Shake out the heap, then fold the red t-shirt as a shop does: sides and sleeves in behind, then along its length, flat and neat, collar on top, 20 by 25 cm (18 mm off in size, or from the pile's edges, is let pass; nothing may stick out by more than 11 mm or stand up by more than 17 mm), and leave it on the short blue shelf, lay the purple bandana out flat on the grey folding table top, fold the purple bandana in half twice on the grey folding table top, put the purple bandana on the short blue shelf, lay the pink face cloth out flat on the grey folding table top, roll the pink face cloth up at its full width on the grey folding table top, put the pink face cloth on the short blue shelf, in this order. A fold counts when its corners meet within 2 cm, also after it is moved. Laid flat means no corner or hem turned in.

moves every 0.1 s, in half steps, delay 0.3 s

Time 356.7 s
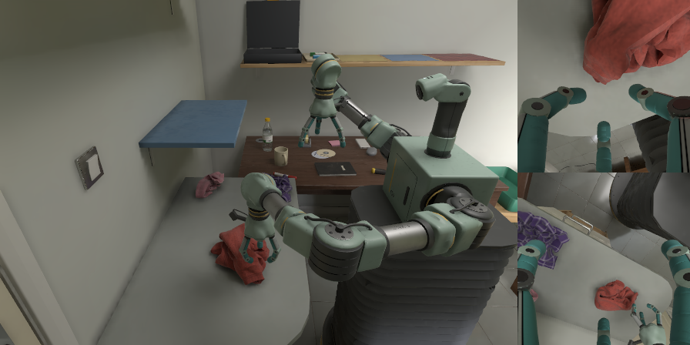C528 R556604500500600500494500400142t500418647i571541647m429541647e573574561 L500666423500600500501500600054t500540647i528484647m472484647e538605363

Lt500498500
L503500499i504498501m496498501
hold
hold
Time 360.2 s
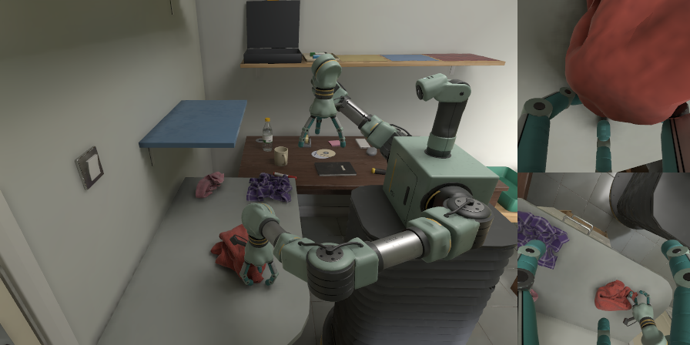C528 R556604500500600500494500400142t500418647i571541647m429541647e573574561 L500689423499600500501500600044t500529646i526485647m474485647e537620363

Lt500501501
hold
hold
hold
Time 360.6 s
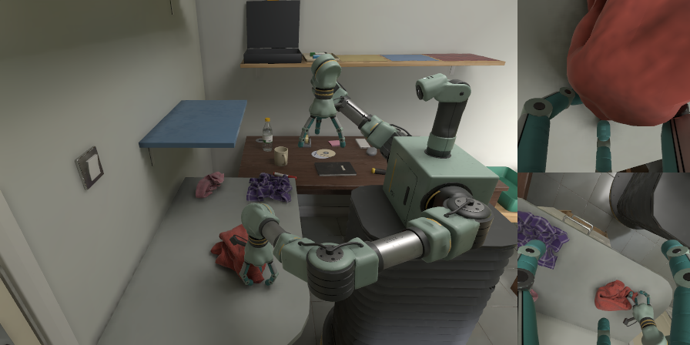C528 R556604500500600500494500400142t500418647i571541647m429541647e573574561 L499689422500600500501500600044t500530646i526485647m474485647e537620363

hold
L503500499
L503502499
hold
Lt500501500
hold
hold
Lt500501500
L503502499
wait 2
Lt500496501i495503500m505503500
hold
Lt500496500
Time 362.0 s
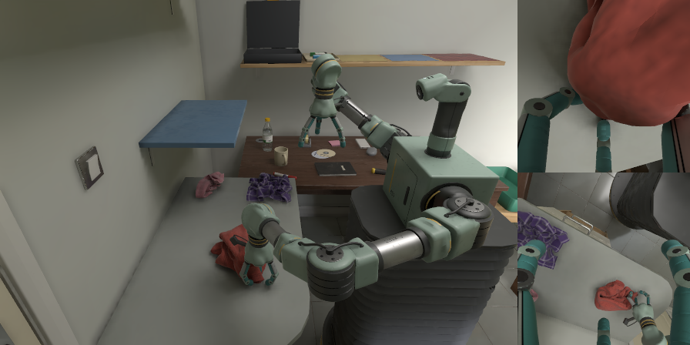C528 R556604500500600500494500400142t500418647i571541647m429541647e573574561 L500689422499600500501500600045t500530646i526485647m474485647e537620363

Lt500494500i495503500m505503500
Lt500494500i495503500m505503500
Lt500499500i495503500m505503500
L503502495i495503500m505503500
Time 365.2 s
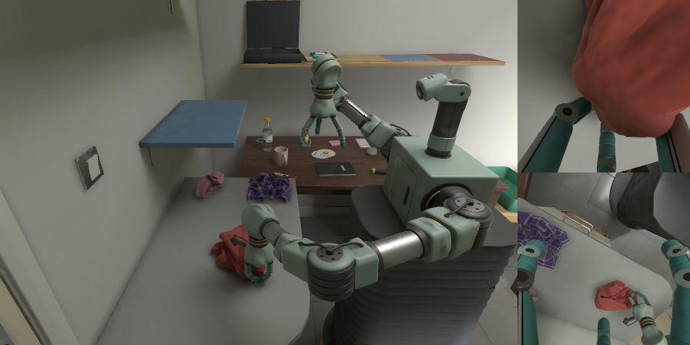C528 R556604500500600500494500400142t500418647i571541647m429541647e573574561 L500689422499600500501500600007t500518643i508502647m493502647e537620363

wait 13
R503502499497500501500t500508500i493496500m507496500 L501482498
R502506501495498502500t500512500i490494500m510494500 L501460498
R501512503492498502500t500511500i490495500m510495500 L501426498
R502514505489496503500t500508499i491495499m509495499 L503400499
R503516506486496504500t500506500i491495500m509495500 L503382499
R502518505485496503500t500505500i491494500m509494500 L503378499501500498500
R500518504485496503500t500506500i490494500m510494500 L501378498t500484492
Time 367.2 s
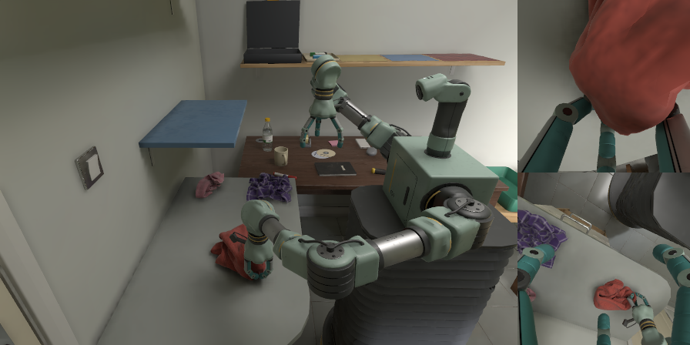C528 R556605500500600497495497400125t500429647i561535647m439535647e573576562 L500685422500600500501500600007t500518643i508502647m493502647e537617363

R498520504485496503500t500507500i496498500m504498500 L501378498
R496522503482496504500t500508500i496498500m504498500 L502380496503496504500
R496526503482496504500t500508500i497498500m503498500 L505380496505492507500
R495528502479498505500t500502500i491495499m509495499 L507380492508488514500
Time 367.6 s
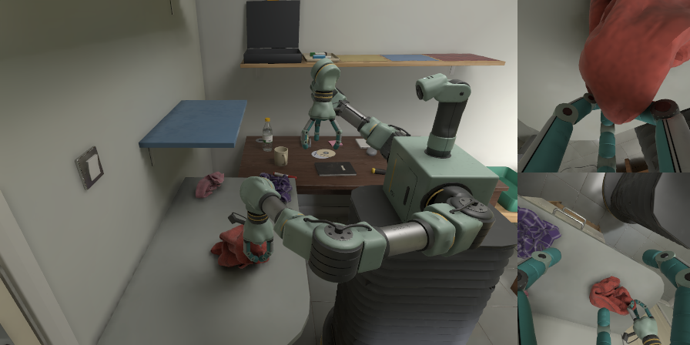C528 R556609501498599489497489401103t500437647i550529647m450529647e573583567 L500665422500600500501500600007t500518643i508502647m493502647e538604363

R493530501479500505500t500499500i499499500m501499500 L509380491511484517500
R488530500477500504500t500502500 L510380490512482520500
R486532501477500504500 L513380489512482520500
R483530502477500505500m499501500 L514380487512482520500e528456479
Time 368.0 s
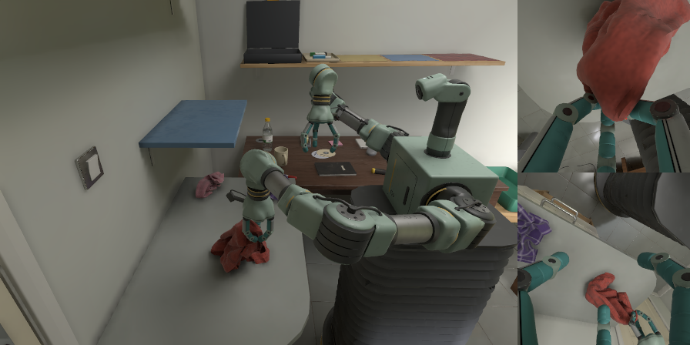C528 R555613501496598479500479402089t500446647i544526647m456526647e575590571 L499645422496600502497498600007t500518643i508502647m493502647e541592361

R483532502477500505500 L515380485512482520500
R481530501477500505500 L515380485512480520500
R479530500477500504500 L517380486512482520500
R481530501477500504500 L518382487512482520500
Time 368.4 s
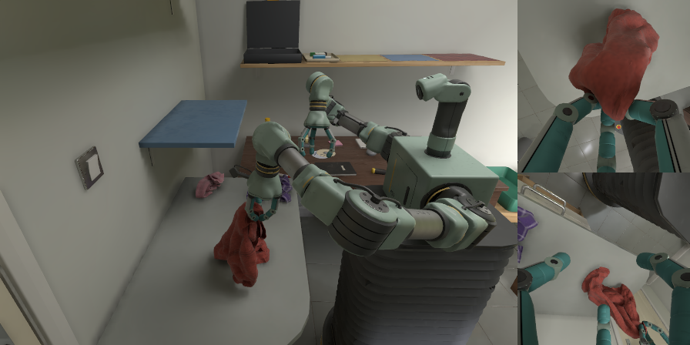C528 R552618501494594466500466406089t500447647i545526647m455526647e578600576 L501625420484598508488490599007t500518643i508502647m493502647e546583357

R481532501477500504500 L518382487512482520500
R482530499477500505500 L517382489514482521500
R484530500475500504500 L516382491515482522500
R484526500475500504500 L516382491517482523500
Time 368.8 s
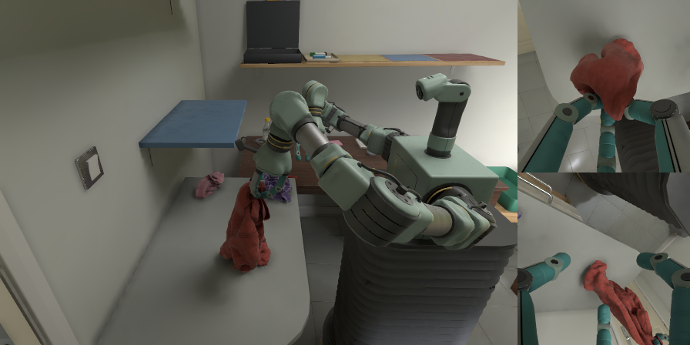C528 R548624501491588454501454411089t500447647i545526647m455526647e582609580 L503605418472595513479481596006t500517643i508502647m493502647e552575353

R486526501475500504500 L516382491519482524500
R486524501475502504500 L519382490522482523500
R488526500477502505500 L519382490523484524500
R488524500475500504500 L519382490523484524500
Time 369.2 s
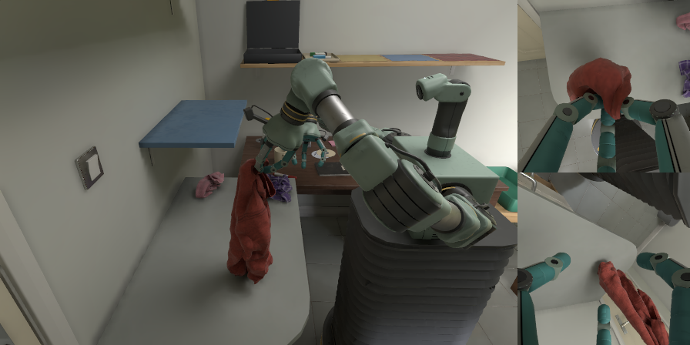C528 R545629501489580442503442419089t500447647i545526647m455526647e588617584 L505586417459590517472470591006t500517643i508502647m493502647e558566352

R488526500475500504500 L518382492522484526500
R486524501475500504500 L520382493522484526500
R487526502475500504500 L520384493522484526500t500484492
R487524500477500505500 L522384494523484524500
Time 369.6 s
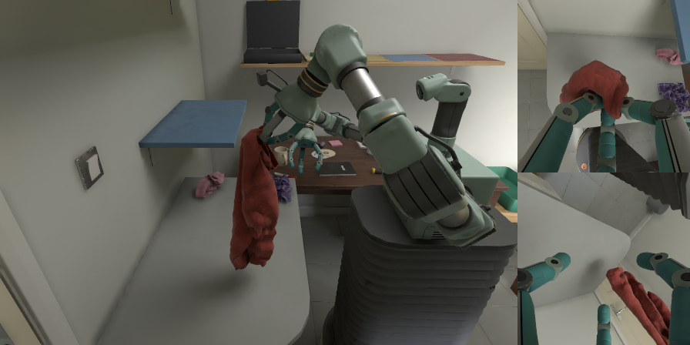C528 R542633501487571431504431428089t500447647i545526647m455526647e594623586 L507566416445580523469455583006t500517643i508502647m493502647e564560351

R488524500477500505500 L522386494523486524500
R489520499479502505500 L519402494521488520500t500484491m534513472
R493516501484502505500 L516422495515490518500
R496510498490500501500 L511454497
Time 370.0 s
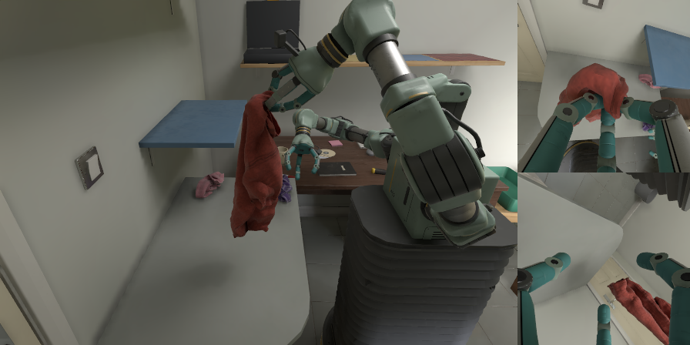C528 R540638501486560421506421439089t500447647i545526647m455526647e600628588 L510546415432568527469440574006t500517644i508502647m493502647e570554352

hold
hold
hold
L502498496
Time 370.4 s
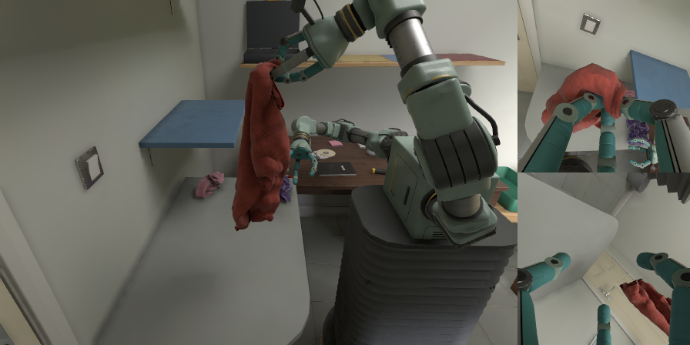C528 R538641502484551415508415448089t500447647i545526647m455526647e603632589 L512532414424558529471430565006t500517644i509502647m493502647e574550354

hold
hold
hold
hold
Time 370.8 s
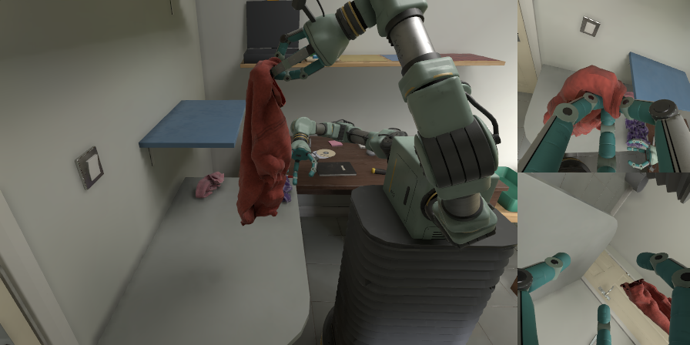C528 R538641501484550415508415448089t500447647i545526647m455526647e603632589 L512531414424558529471430565006t500517644i509502647m493502647e574550354

R504494497
R505494496
L505498496
hold
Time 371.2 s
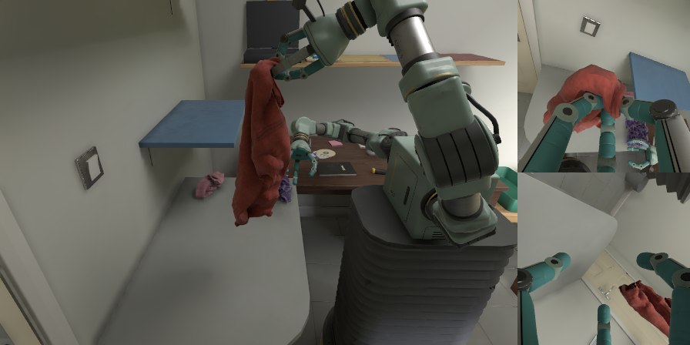C528 R538641501484550415508415448089t500447647i545526647m455526647e603632589 L512531414424558529471430565006t500517644i509502647m493502647e574550354

hold
hold
hold
hold
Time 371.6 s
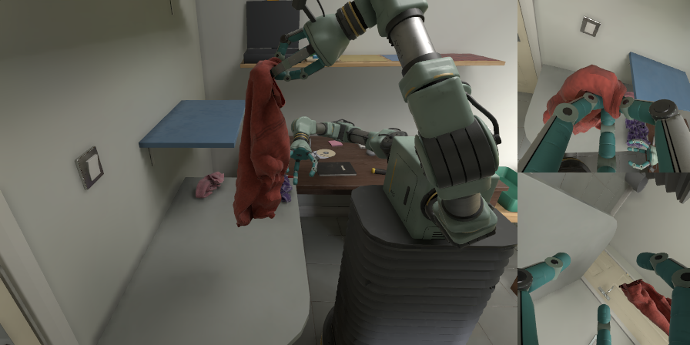C528 R538641501484550415508415448089t500447647i545526647m455526647e603632589 L512531414424558529471430565006t500517644i509502647m493502647e574550354

hold
hold
hold
hold
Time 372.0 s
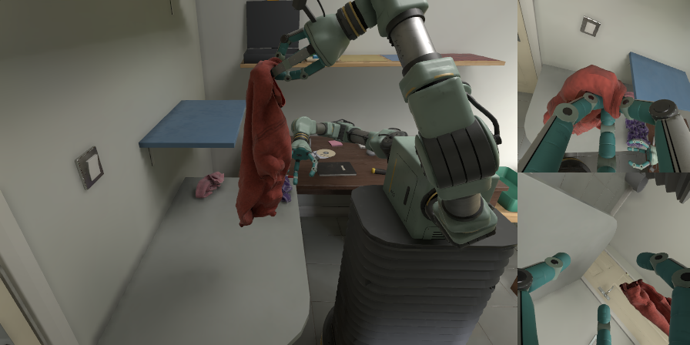C528 R538641501484550415508415448089t500447647i545526647m455526647e603632589 L512531414424558529471430565006t500517644i509502647m493502647e574550354

hold
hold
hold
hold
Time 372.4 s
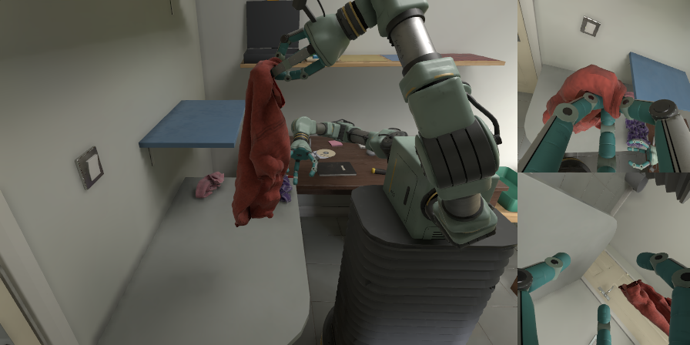C528 R538641501484550415508415448089t500447647i545526647m455526647e603632589 L512531414424558529471430565006t500517644i509502647m493502647e574550354

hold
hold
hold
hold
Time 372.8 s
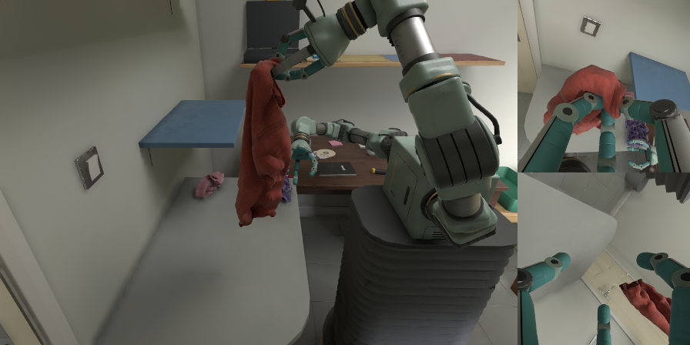C528 R538641501484550415508415448089t500447647i545526647m455526647e603632589 L512531414424558529471430565006t500517644i509502647m493502647e574550354

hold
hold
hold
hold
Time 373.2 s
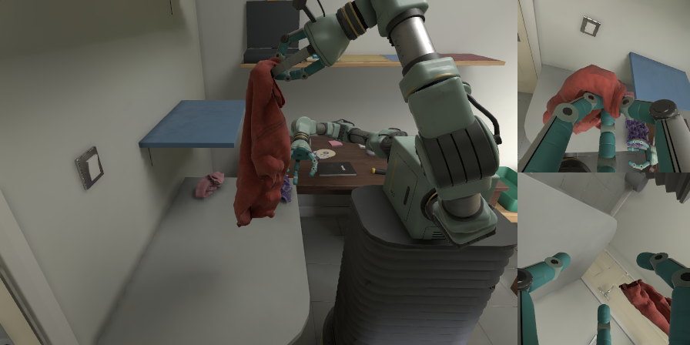C528 R538641501484550415508415448089t500447647i545526647m455526647e603632589 L512531414424558529471430565006t500517644i509502647m493502647e574550354

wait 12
L503560524e466536486
L502622551e443566476
L501678573
L501642557502500501500
L504526509
L507402458
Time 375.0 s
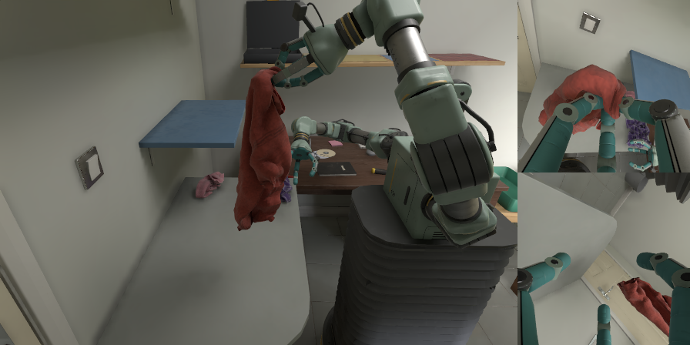C528 R538641501484550415508415448089t500447647i545526647m455526647e603632589 L512536416424558529471430565006t500517643i509502647m493503647e570554352

L509328425
L508394415
L504518413
L497632414
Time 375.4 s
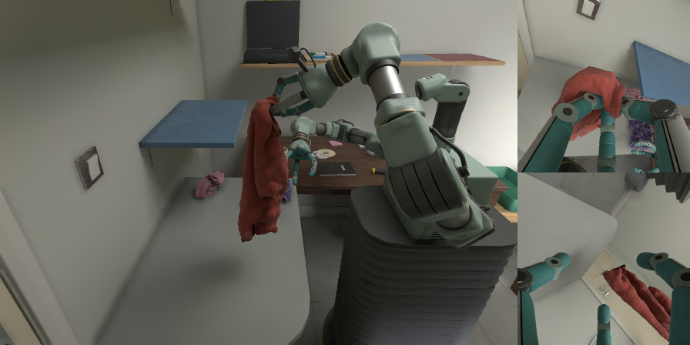C528 R538641501484550415508415448089t500447647i545526647m455526647e603632589 L511551422423557529471429564006t500517643i509502647m493502647e566559350

L496658423
L500556470
L506428526
L510330574
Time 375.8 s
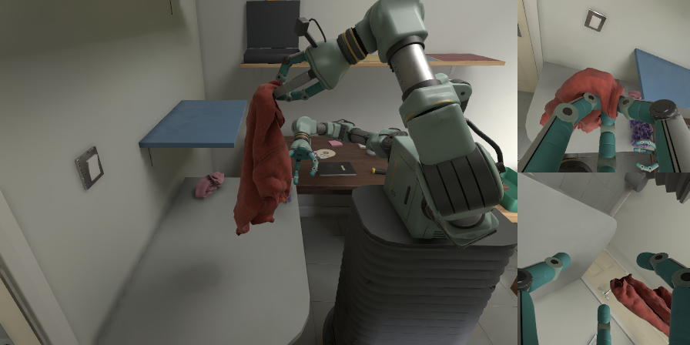C528 R539641501484550415508415448089t500447647i545526647m455526647e603632589 L512545409423557529471429565006t500517643i509502647m493503647e572560343

L509370592
L505492591e471476562
L499614581e441548509
L496668566e429578489
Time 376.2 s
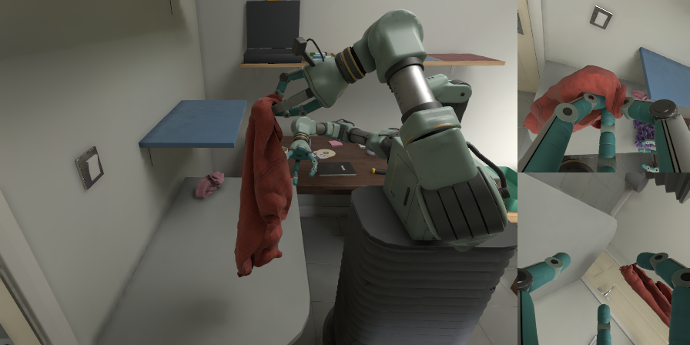C528 R538640500484550415508415448089t500447647i545526647m455526647e603632588 L511544407424557530471429564006t500517643i509502647m493503647e572559343

L499580522
L506452476
L510344440
L513352423
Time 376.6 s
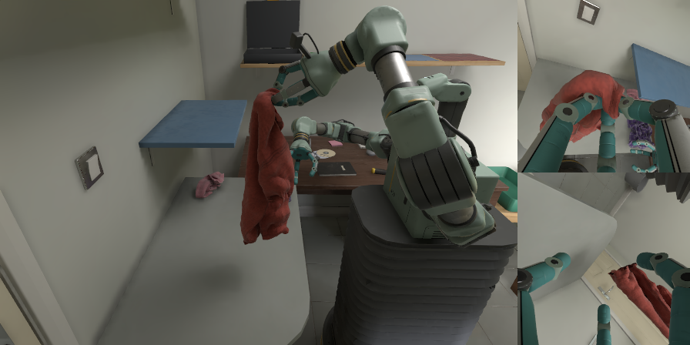C528 R538641502484550415508415448089t500447647i545526647m455526647e603632589 L512548422424558529471430565006t500517643i508502647m493503647e566560350

L507466417
L500590413
L494670410
L498600453
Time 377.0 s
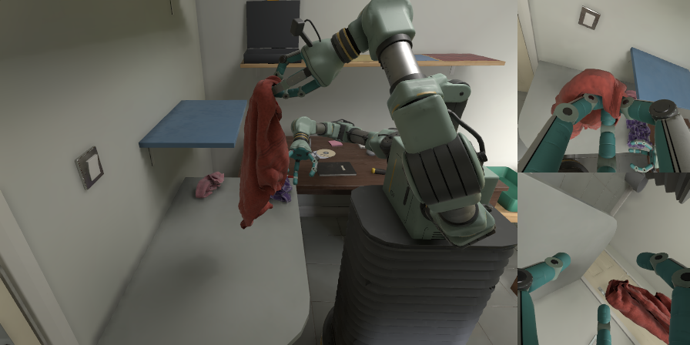C528 R538640501484550415508415448089t500447647i545526647m455526647e603632589 L512538417424557529471429564006t500517643i508502647m493503647e571554351

L504470518
L509354575
L511356581
L509416550
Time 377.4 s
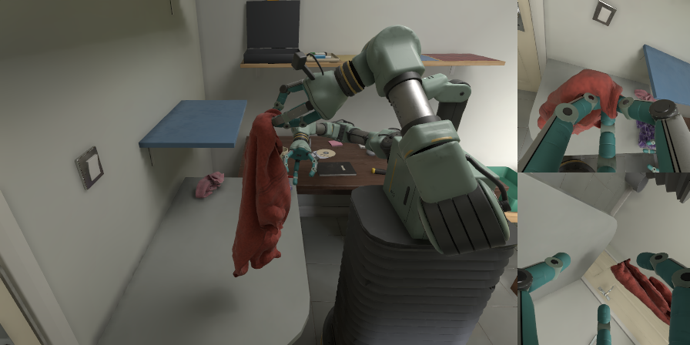C528 R538641501484550415508415448089t500447647i545526647m455526647e603632588 L511557403424558529471429564006t500517643i508502647m493503647e571568335

L502472513
hold
hold
hold
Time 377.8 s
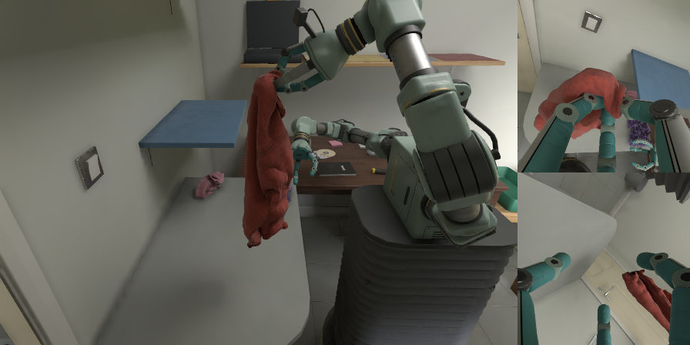C528 R538641502484550415508415448089t500447647i545526647m455526647e603632589 L512537415424558529471430565006t500517643i508502647m493503647e572553350

L505498503
hold
hold
hold
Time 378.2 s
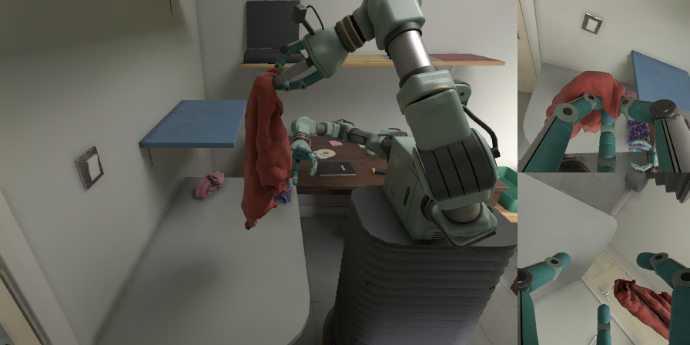C528 R538641501484550415508415448089t500447647i545526647m455526647e603632588 L512536413424558529471429564006t500517643i508502647m493503647e573553351

hold
hold
hold
hold
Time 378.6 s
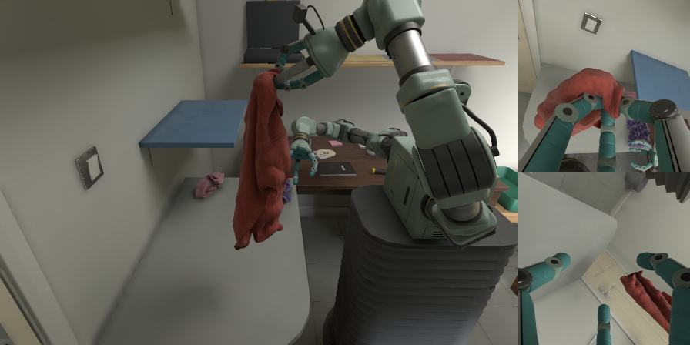C528 R538641501484550415508415448089t500447647i545526647m455526647e603632589 L512536414424557529471429565006t500517643i508502647m493503647e572553351

hold
hold
hold
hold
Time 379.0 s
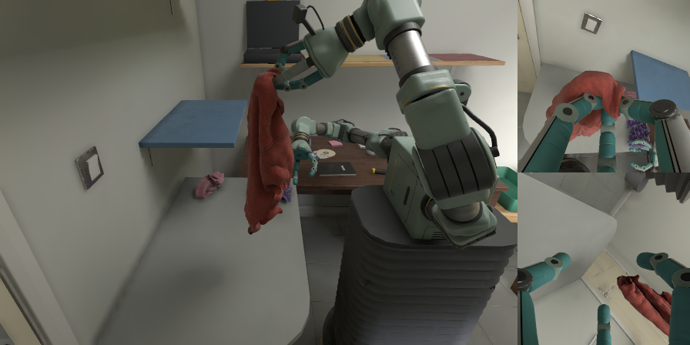C528 R538641501484550415508415448089t500447647i545526647m455526647e603632589 L512536414424557529471429565006t500517643i508502647m493503647e572553351

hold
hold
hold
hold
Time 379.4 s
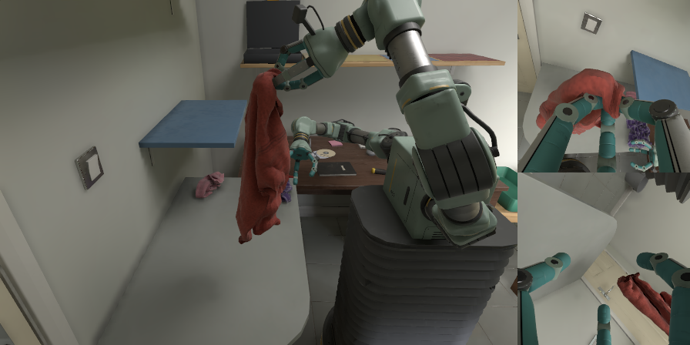C528 R538641501484550415508415448089t500447647i545526647m455526647e603632589 L512536414424557529471429565006t500517643i508502647m493503647e572553351

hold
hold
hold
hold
